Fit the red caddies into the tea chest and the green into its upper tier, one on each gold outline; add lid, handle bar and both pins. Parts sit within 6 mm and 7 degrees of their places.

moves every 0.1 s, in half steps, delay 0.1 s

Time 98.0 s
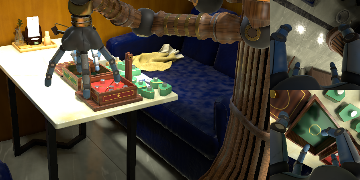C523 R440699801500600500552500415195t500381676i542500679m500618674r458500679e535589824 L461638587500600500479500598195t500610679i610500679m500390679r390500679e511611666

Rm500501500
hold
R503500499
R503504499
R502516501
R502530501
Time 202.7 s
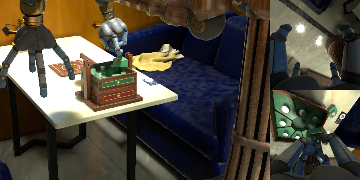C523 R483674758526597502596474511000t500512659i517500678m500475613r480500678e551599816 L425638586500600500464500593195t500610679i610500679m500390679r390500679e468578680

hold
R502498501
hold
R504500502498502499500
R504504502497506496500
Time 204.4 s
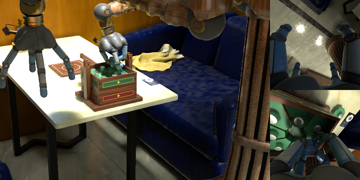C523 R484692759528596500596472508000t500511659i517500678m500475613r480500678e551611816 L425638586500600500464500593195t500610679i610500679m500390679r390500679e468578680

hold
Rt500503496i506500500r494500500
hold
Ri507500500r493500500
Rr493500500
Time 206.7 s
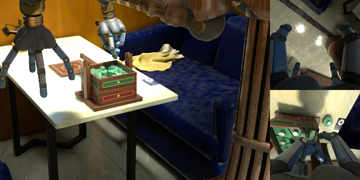C523 R479679779515599497598484490000t500513657i523500679m500475613r472500679e563604825 L424638586500600500464500593195t500610679i610500679m500390679r390500679e468578680

R581540562505526518500e614526550
R574568541505518513500t500501501e597546535
R553584524503512508500t500500501e559546516
R530588508501506503500t500500501
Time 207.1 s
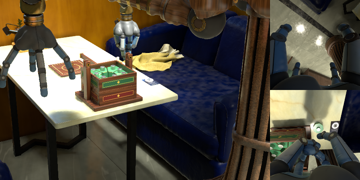C523 R493688794501600499596499471000t500513658i523500679m500475613r473500679e587609836 L425638586500600500464500593195t500610679i610500679m500390679r390500679e467578680

R510572503502502501500t500500501
R503546499
R503522499t500503496
R503508499t500503496
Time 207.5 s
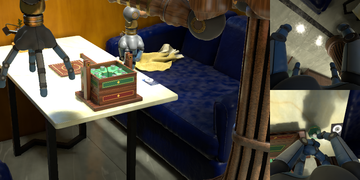C523 R496705795500600500595500468000t500511661i523500679m500475613r473500679e591618836 L425638586500600499464501593195t500610679i610500679m500390679r390500679e468579680

Rt500503496
Rt500502497
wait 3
R502498496t500501500
hold
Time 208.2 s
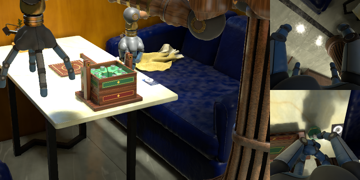C523 R496706795500600500595500468000t500513656i523500679m500475613r473500679e591618835 L425638586500600499464501593195t500610679i610500679m500390679r390500679e468579680

Rt500501501
hold
Rt500500501
Rt500500501
Rt500500502i502500500r503500500
Rt500501500
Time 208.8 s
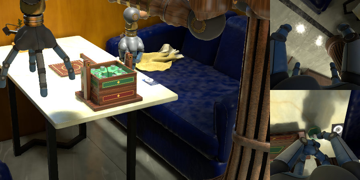C523 R496706795500600500595500468000t500512660i523500679m500475613r473500679e591619835 L425638586500600499464501593195t500610679i610500679m500390679r390500679e468579680

Rt500503496
Rt500503496
Rt500503496
Rt500502497
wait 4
R501504498t500501500
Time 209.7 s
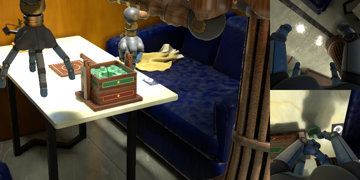C523 R496706795500600500595500468000t500513656i524500679m500475613r475500679e591619835 L425638586500600499464501593195t500610679i610500679m500390679r390500679e468579680

R501512498
R502524501t500501501
R502530501t500500501
R502524501t500500501
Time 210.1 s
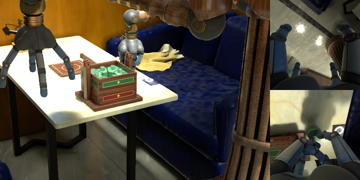C523 R496710795500600500595500468000t500513658i524500679m500475613r475500679e591620835 L425638586500600500464501593195t500610679i610500679m500390679r390500679e468579680

R501516498t500500501
hold
Rt500503496
Rt500503496
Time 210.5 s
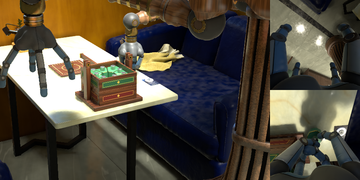C523 R496713795500600500595500468000t500511660i524500679m500475613r475500679e591623834 L425638586500600499464501593195t500610679i610500679m500390679r390500679e468579680

Rt500503496
Rt500502497i493500500r507500500
Rt500502498i491500498r509500498
Ri490500497r510500497
Ri488500494r512500494
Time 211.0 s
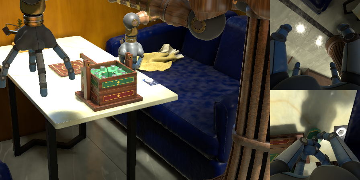C523 R496713795500600500595500468000t500513656i520500679m500475613r480500679e591623834 L425638586500600499464501593195t500610679i610500679m500390679r390500679e468579680

Rt500501500i487501493r513501493
hold
hold
Rt500500501r512499493
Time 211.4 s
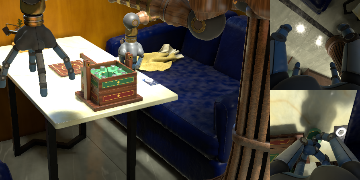C523 R496713795500600500595500468000t500513657i519500678m500475613r482501678e591623834 L425638586500600499464501593195t500610679i610500679m500390679r390500679e468579680

hold
Rt500500501
hold
hold
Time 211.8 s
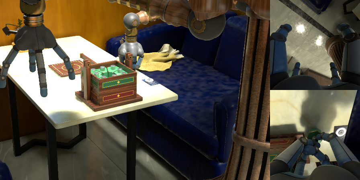C523 R496713795500600500595500468000t500512659i519500678m500475613r482500678e591623834 L425638586500600499464501593195t500610679i610500679m500390679r390500679e468579680

hold
R503492499
R503482499
R502458501
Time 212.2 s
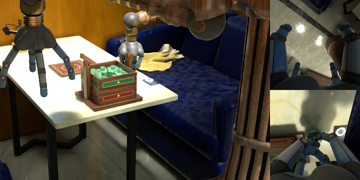C523 R496712795500600500595500468000t500511660i519500678m500475613r482500678e591623835 L425638586500600499464501593195t500610679i610500679m500390679r390500679e468579680

R500434500e495460506
R501412498
R501398498
R501392498
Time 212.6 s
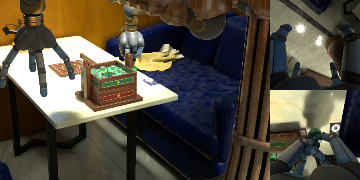C523 R496693795499600500595501468000t500512660i519500678m500475613r482500678e592612837 L425638586500600499464501593195t500610679i610500679m500390679r390500679e468579680

R500392496e494444504
R495392488498506499500e485442499
R487392476498516499500e470440494
R474396449501530498500
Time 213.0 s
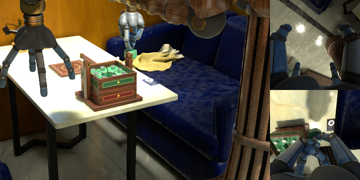C523 R495672793499600500593501464000t500512659i519500678m500475613r482500678e592602837 L425638586500600499464501593195t500610679i610500679m500390679r390500679e467578680

R459404426501544498500
R445436408501556498500e406460460
R443478398498562499500e401478453
R442526396500564500500e401508449
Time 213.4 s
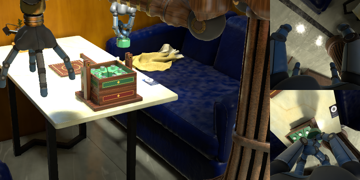C523 R485656776500600500574500433000t500511660i519500678m500475613r482500678e577590832 L425638586500600499464501593195t500610679i610500679m500390679r390500679e468579680

R443562398500562500500e404536446
R452578412499554502500e418544448
R461570429499544502500e438538458
R477548455499528502500
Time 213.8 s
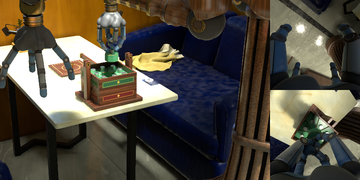C523 R473669755501600500538500408000t500511660i519500678m500475613r482500678e556595821 L424638586500600499464501593195t500610679i610500679m500390679r390500679e468579680

R492524480499514502500
R500508496499506502500
hold
R502498501
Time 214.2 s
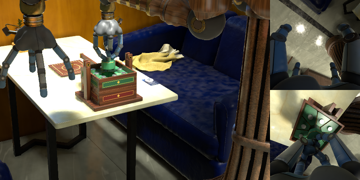C523 R470674751501600500528500404000t500512660i519500678m500475613r482500678e551599817 L425638586500600500464500593195t500610679i610500679m500390679r390500679e468579680

hold
R502500501
R504502502499498502500
R504508502
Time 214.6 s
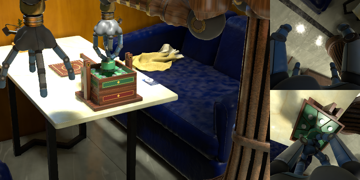C523 R470674751500600500528500404000t500512659i519500678m500475613r482500678e551599817 L425638586500600500464500593195t500610679i610500679m500390679r390500679e468579680

R504522502
R502536501
R503544499
R503548499e493528492
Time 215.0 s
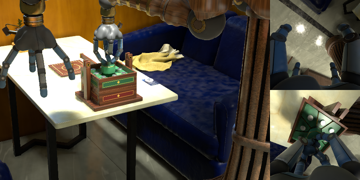C523 R470680751500600500529500404000t500511660i519500678m500475613r482500678e552602817 L425638586500600500464500593195t500610679i610500679m500390679r390500679e468579680

R503544499e493522492
R503534499e495522493
R503524499e497514496
R502514501e496510496
